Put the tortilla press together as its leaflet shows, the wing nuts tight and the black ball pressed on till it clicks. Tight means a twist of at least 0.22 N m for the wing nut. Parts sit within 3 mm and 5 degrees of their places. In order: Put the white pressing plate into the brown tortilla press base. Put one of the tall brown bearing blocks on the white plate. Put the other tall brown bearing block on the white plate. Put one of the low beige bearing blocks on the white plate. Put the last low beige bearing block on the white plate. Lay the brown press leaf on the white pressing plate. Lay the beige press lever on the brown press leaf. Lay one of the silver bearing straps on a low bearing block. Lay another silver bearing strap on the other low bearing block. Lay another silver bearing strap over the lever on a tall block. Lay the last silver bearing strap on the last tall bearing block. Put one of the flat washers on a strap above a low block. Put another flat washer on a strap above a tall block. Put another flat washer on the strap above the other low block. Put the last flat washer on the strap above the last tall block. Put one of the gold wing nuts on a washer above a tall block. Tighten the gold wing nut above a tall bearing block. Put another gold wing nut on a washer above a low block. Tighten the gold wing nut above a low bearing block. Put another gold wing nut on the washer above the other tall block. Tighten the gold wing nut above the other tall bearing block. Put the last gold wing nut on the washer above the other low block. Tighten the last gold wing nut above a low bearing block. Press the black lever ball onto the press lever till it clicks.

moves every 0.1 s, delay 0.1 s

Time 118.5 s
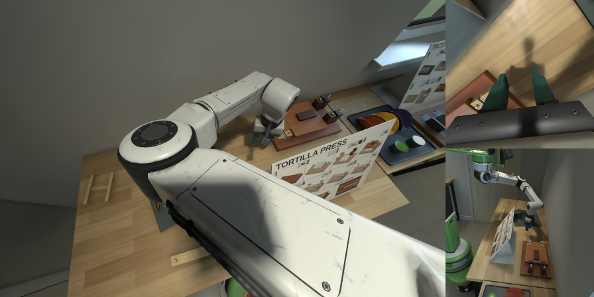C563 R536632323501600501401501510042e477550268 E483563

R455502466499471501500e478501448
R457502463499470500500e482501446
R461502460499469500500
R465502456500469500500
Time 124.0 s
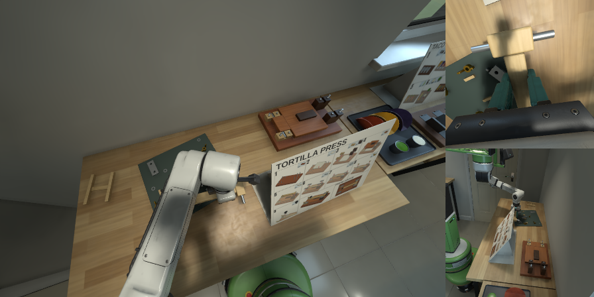C563 R500636278501600499525499403029e474567197 E483563

R508495553e495506556
R515494552e499505556
R521494550501499501500e503505555
R528494545e507504554
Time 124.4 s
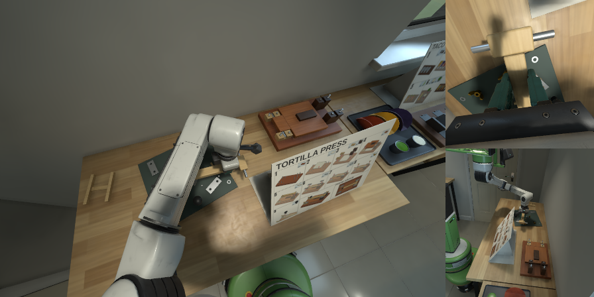C563 R504634300501600499526499403029e472570221 E483563

R534494541e510504551
R540494536500500500500e513505549
R544495531e516504547
R547495528e519504544
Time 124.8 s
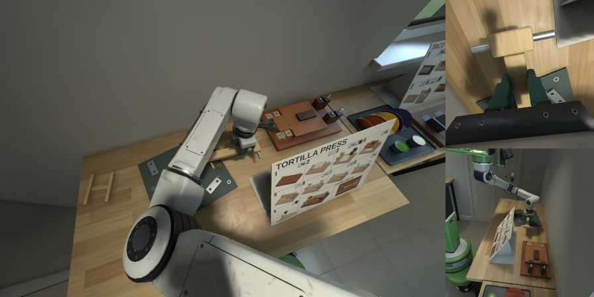C563 R519632317500600499526499404029e476572243 E483563

R547494527501499500500e522503543
R548495526e524503543
R548495526e526501543
R548495526e529499542
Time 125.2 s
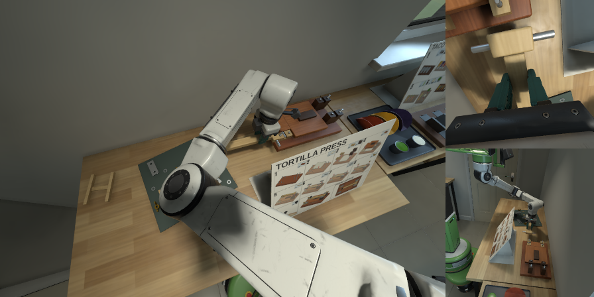C563 R539630328500600500528500404029e485573262 E483563

R548494526e532497541
R548495526500499500500e534496539
R547495526e536495538
R547495526e538494536
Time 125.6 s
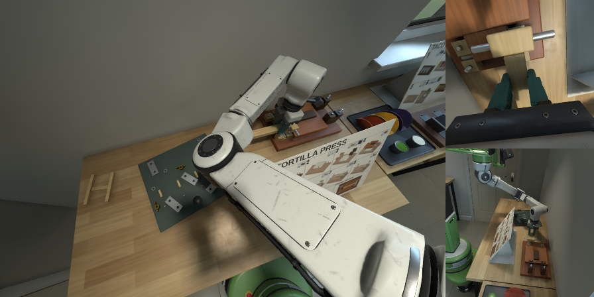C563 R560629339500600499528499404029e499573280 E483563

R548494526e540492534
R548494527e542490532
R547494527501499500500e543488529
R547494526e546487527
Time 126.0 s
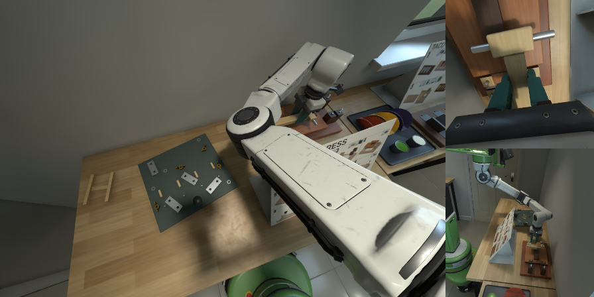C563 R580626351500600499528499404029e516569294 E483563

R547494526e548486524
R546495526e550485521
R542495524
R535497520
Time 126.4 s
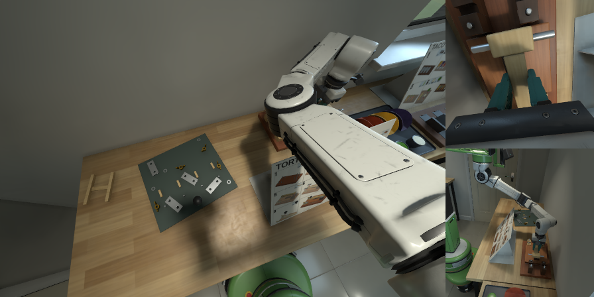C563 R600625361500600499529499404029e536564304 E483563

R527501516
R515505510501499500500
R504508504
R499506501
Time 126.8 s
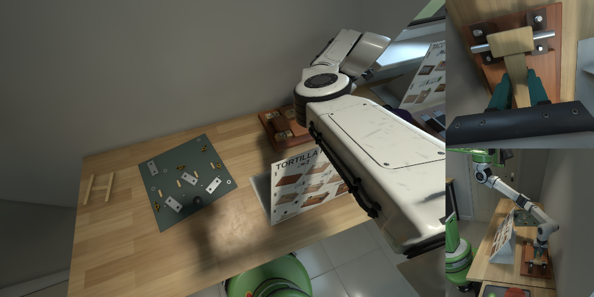C563 R609626367500600500530500405029e551560308 E483563

R499502500
R499499500500500501500
hold
hold
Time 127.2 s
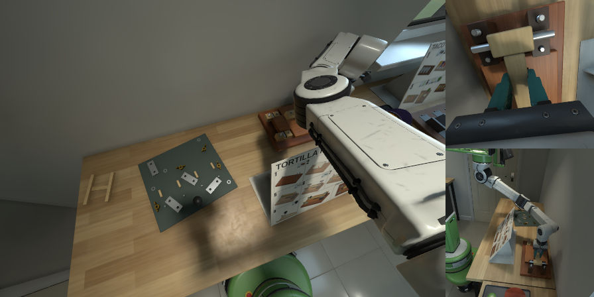C563 R609628367500600500530500405029e552561308 E483563

hold
R499502501
R499505502500501501500
R499504501
R500501500
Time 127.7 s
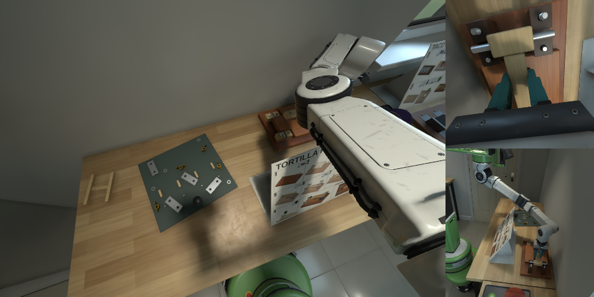C563 R609629367500600500529500404029e552561308 E483563

hold
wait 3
R501499499
R501500499
R501502500
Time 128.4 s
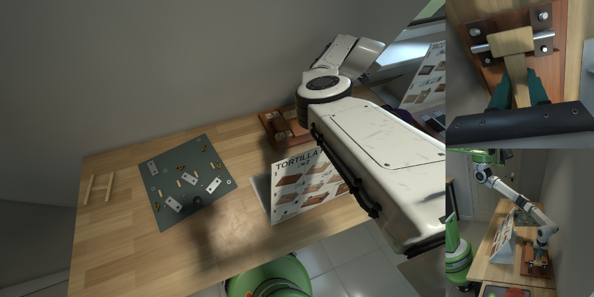C563 R609630367499600500529500404029e553561308 E483563

R500503500
R500503500
R500503500
R500503500
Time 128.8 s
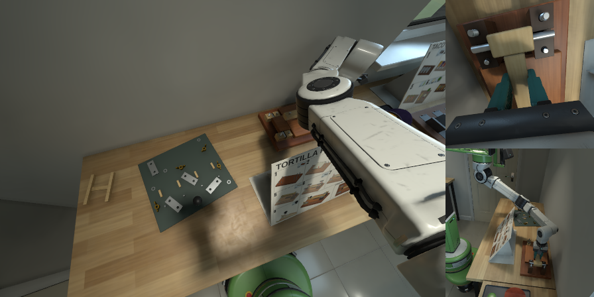C563 R609631367499600500529500404029e553562307 E483563

R500504499
R499504499
R499504499
R500503500
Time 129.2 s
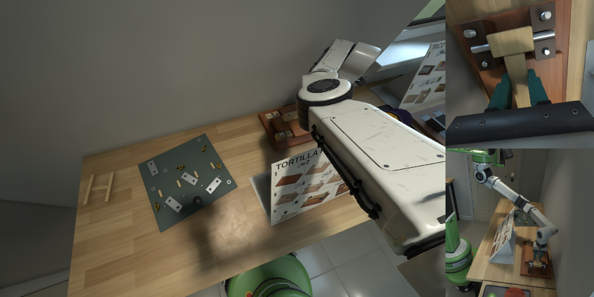C563 R609633367499600500529500404029e554563307 E483563

R500503500
R500503500
R500503500
hold
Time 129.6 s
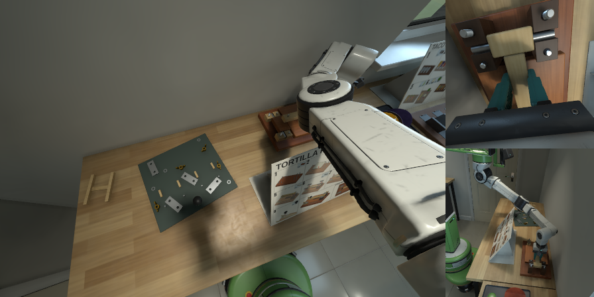C563 R609635367499600500529500404029e554563307 E483563

R500499499
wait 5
R500499500500500500510
R500499500500500500508
hold
hold
hold
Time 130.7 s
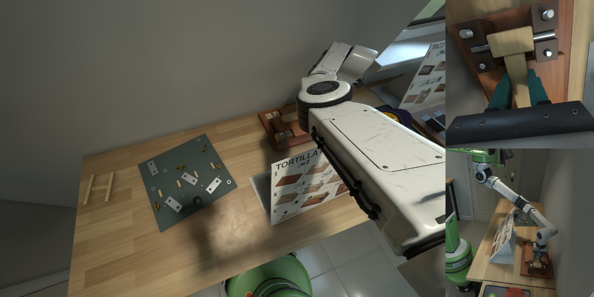C563 R609635367500600500529500404034e554563307 E483563

hold
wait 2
R500491500
R499480499
R492470497500501500500
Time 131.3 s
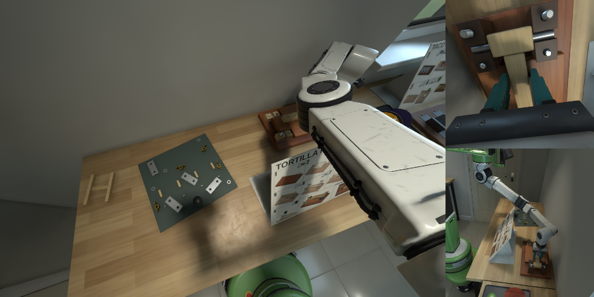C563 R609634367499600500529500404037e554563307 E483563

R483467494500503500503
R468479489500506500500
R455494484499509500500e451507489
R448504482499511500500e448510484
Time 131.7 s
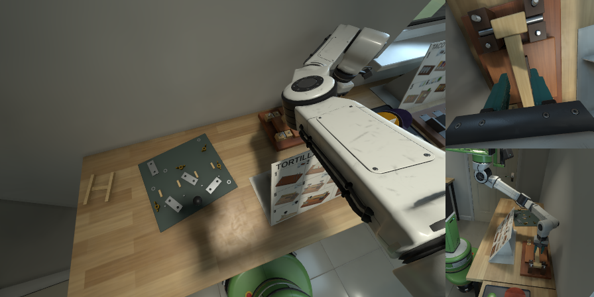C563 R602622365500600501525501403037e543562307 E483563

R447506482499511500500e450510481
R448507481499511500500e453511478
R448505481499510500500e455509476
R448505481499510500500e457507474
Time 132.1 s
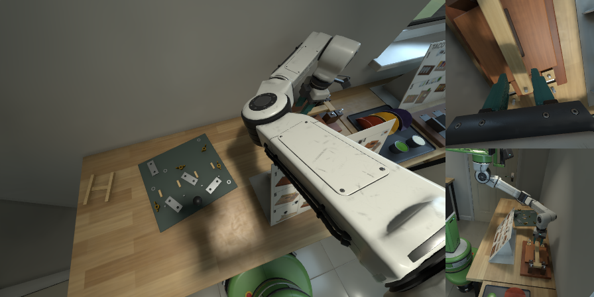C563 R580624357500600500510500400040e521566299 E483563

R448506482500510500500e459505472
R448506482500511500500e462504471
R448505482499511500500e464503470
R448505482499510501500e466501470
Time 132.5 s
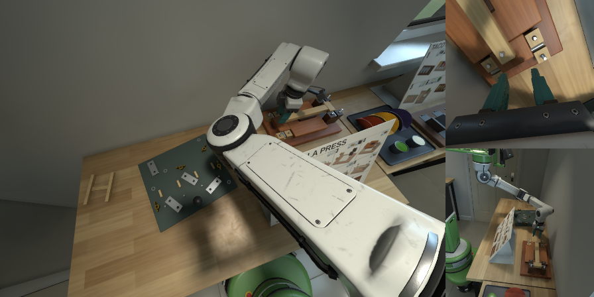C563 R558627350500600501494501400040e504569287 E483563

R448505482500510501500e468500468
R448505481500510500500e470499467
R448505482499510500500e473498467
R448505482499511500500e475496468
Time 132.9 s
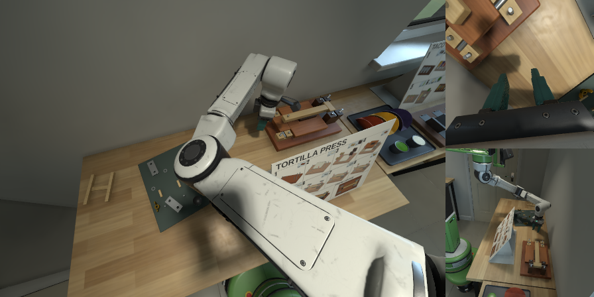C563 R536629342500600501479501402040e490569273 E483563

R449505482500511500500e477495468
R448505482500510500500e479495468
R449505482500510500500e482495469
R448505482500510500500e484495470
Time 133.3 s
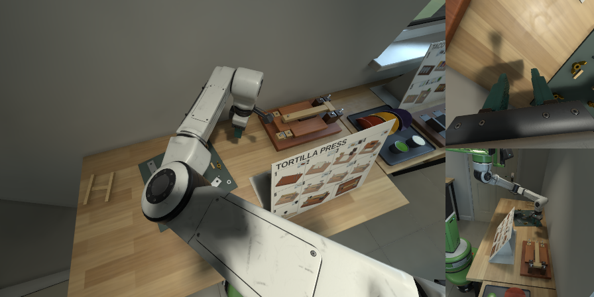C563 R514631335500600500464500407040e480567259 E483563

R448505482500510500500e486495472
R448505482500510501500e487494473
R448505482500511501500e489493475
R448505481499511500500e491494477
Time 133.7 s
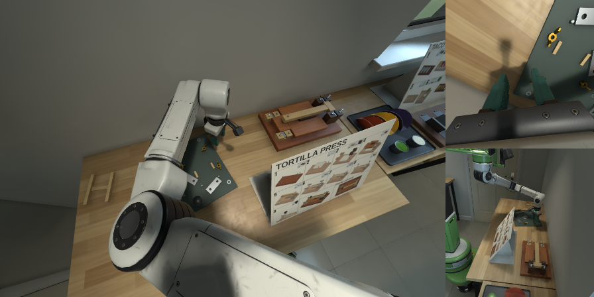C563 R492633327500600501451500413040e474565247 E483563

R448505482500510500500e492494479
R448505482500510500500e493494482
R449504482500510500500e495494485
R449505482500510500500e496495488
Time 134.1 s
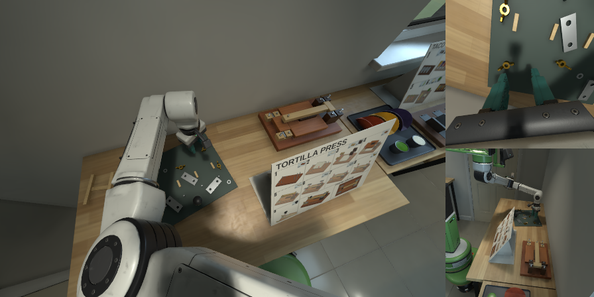C563 R470636319500600500438500422040e470562238 E483563

R448505482500511501500e497496490
R448505481500511501500e497496494
R448504482500510500500e498495498
R450505483500510500500e499496502
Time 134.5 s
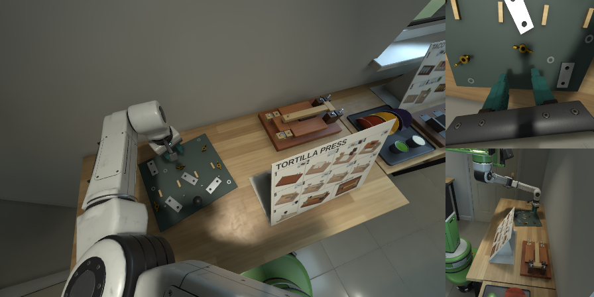C563 R448638312500600500426500432040e469561234 E483563

R454505484500510501500e499497506
R462506487500508501500
R471507490500506501500
R484510494
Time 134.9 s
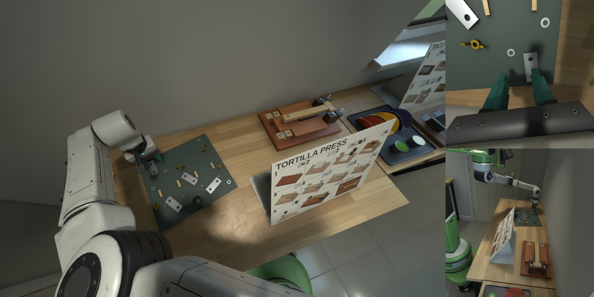C563 R429640305500600500418500443040e468559236 E483563

R494510498
R499507499500500500500
hold
hold
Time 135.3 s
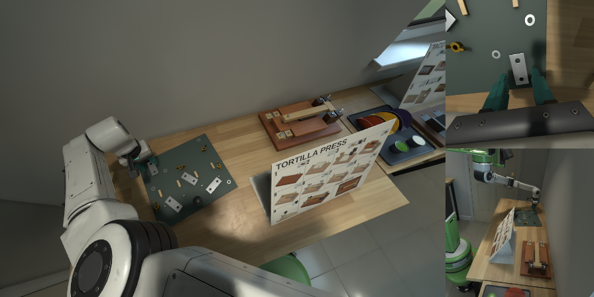C563 R424644303500600500416500445040e470561239 E483563

hold
R500506500
R500511500
R501515500
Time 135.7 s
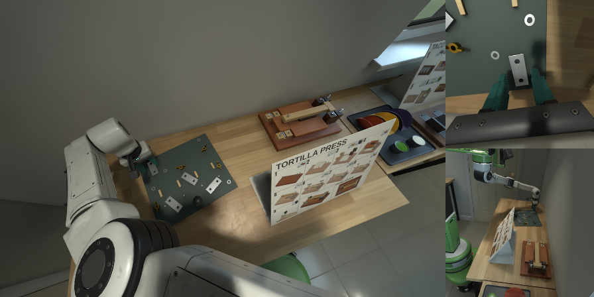C563 R424646303500600500416500445040e470561239 E483563

R501516500
R501514500500501500500
R500509500
hold
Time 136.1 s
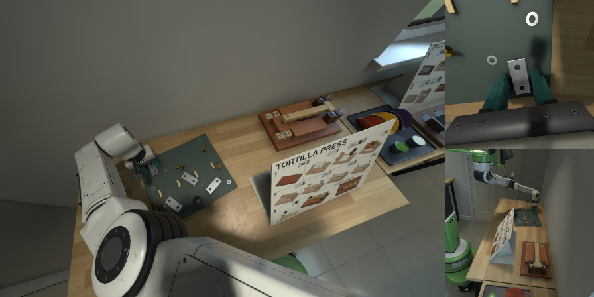C563 R425652303500600500416500446040e472564242 E483563

R500501500
hold
R500500500500500500483
hold
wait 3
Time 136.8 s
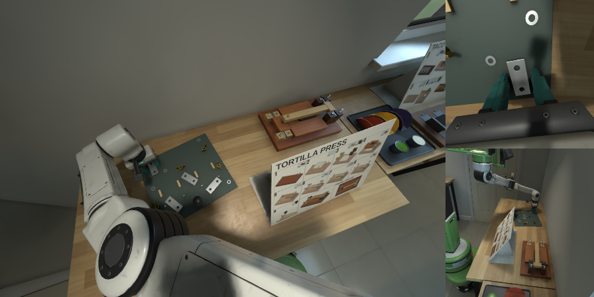C563 R424652303500600500416500446040e472565242 E483563

hold
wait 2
R501499500500500500495
hold
hold
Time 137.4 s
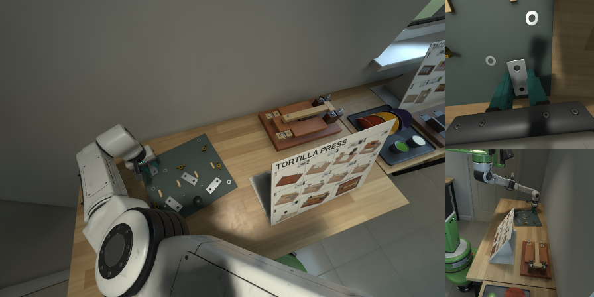C563 R425652303500600500416500446027e472565242 E483563

hold
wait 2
R500490500
R501479500
R507468502500502500500e490483483
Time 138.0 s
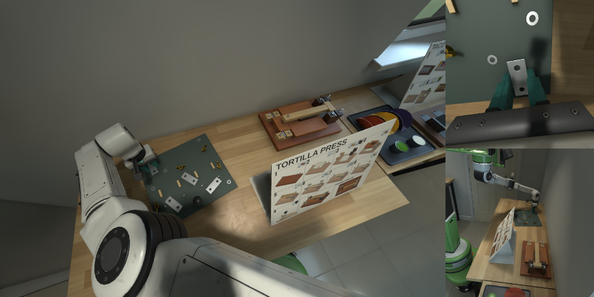C563 R425650303500600500416500446027e472564242 E483563

R517464504500506500490
R533474508500512500500
R547487511500517500500
R555495514500519499500
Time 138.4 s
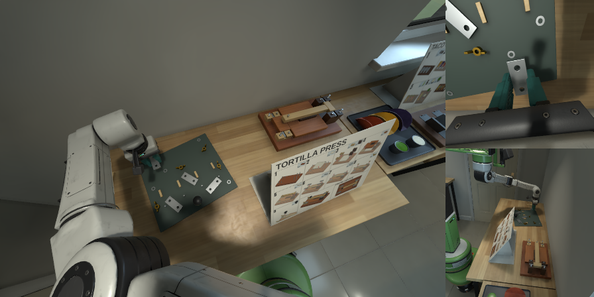C563 R434638306499600500410499456027e468559234 E483563

R555496514500520499500e500500497
R555496514500520499500e500499502
R555496513500520500500e500499506
R556496513500519500500
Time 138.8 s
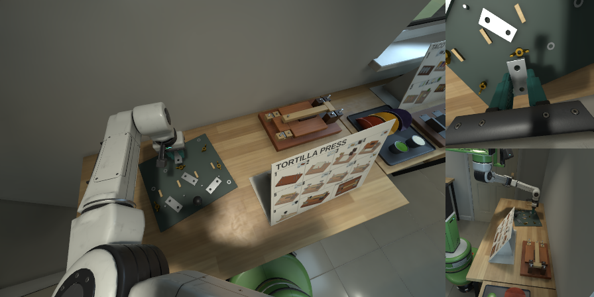C563 R458637312499600501401500484027e468559231 E483563

R555496514499519500500
R555496514499519499500
R555497514500520499500e503499520
R554496513500520500500
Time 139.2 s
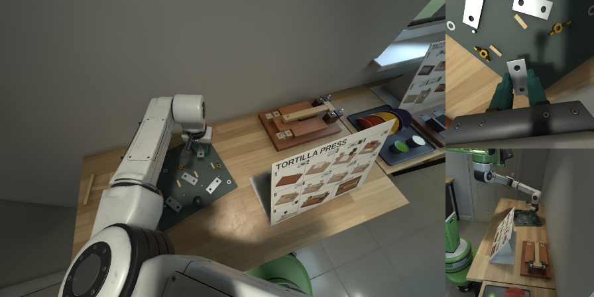C563 R481635317500600500401500512027e469560236 E483563

R554496514500519500500
R555496514500519499500
R555496513500519499500e510500530
R554496513500520500500e511498533
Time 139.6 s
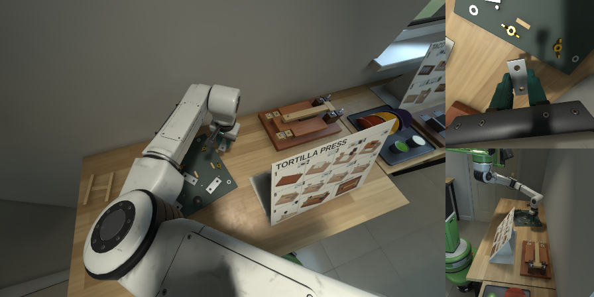C563 R504634323500600500408500540027e471560247 E483563

R554496514500520500500e514498536
R555496514500519500500e517500537
R555495514500519500500e520500537
R555496513500519499500e523500537
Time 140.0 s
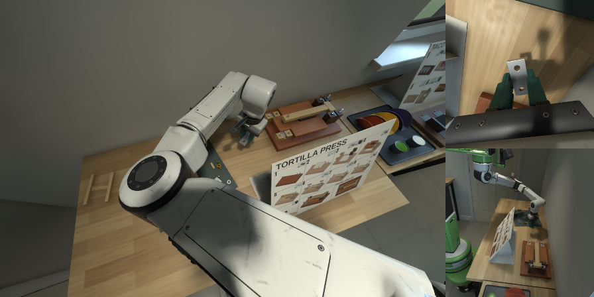C563 R527632329500600500423500564027e477559262 E483563

R555496513500519499500e525499537
R554497513501519500500e528499537
R554496514501519500500e531498537
R553496513500519500500e533497535
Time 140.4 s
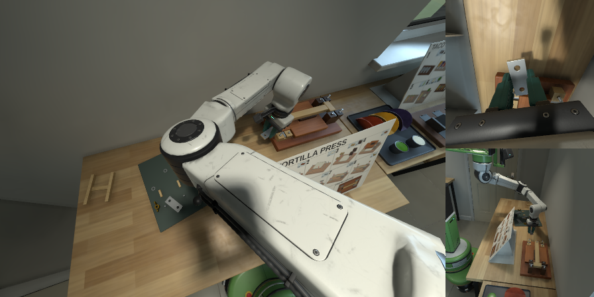C563 R550631335500600500444500583027e488559278 E483563

R550496512500518500500e533497532
R542498510500515499500
R532502508501511499500
R518507505501507500500
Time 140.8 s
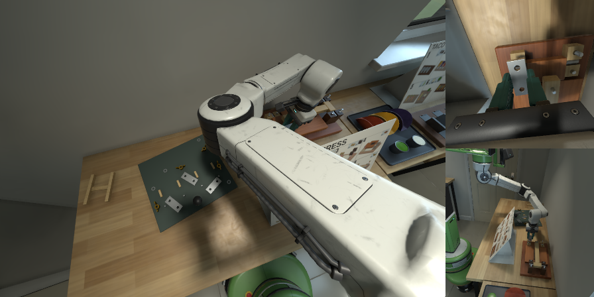C563 R569630339500600500466500594027e501558291 E483563

R507510502
R501507500
hold
hold
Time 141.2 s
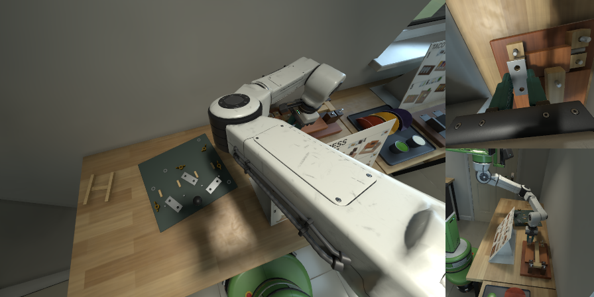C563 R572633340500600501470499595027e506560293 E483563

R494501498
R489503496499500500500
R489504496
R492503496
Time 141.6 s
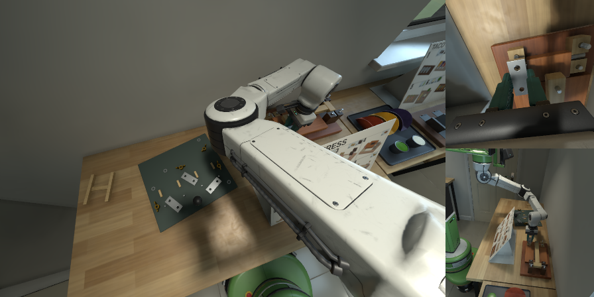C563 R570634339500600500469500595027e504560292 E483563

hold
R498500499
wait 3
R501500500
R501501500
